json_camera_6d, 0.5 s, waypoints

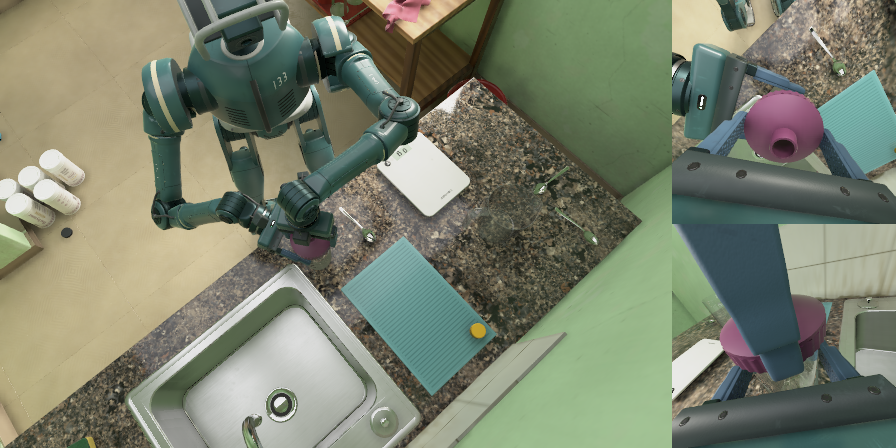R -55 49 1068, 90 42 10, -38 88 -28, 78. L -57 30 1018, 6 35 93, 98 18 -13, 94. Base. Camera 2074, -4 -33 -94
{"right": {"position": [-0.055, 0.049, 1.068], "rotation": [0.204, -0.220, -0.954, -0.378, 0.881, -0.284], "gripper": 0.078}, "left": {"position": [-0.057, 0.030, 1.018], "rotation": [0.211, -0.920, 0.331, 0.976, 0.178, -0.128], "gripper": 0.094}, "base": [0.000, 0.000, 0.000]}

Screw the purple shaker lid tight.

{"right": {"position": [-0.055, 0.047, 1.068], "rotation": [0.206, -0.223, -0.953, -0.375, 0.881, -0.287], "gripper": 0.064}, "left": {"position": [-0.056, 0.031, 1.020], "rotation": [0.300, -0.899, 0.320, 0.952, 0.259, -0.166], "gripper": 0.109}, "base": [0.000, 0.000, 0.000]}
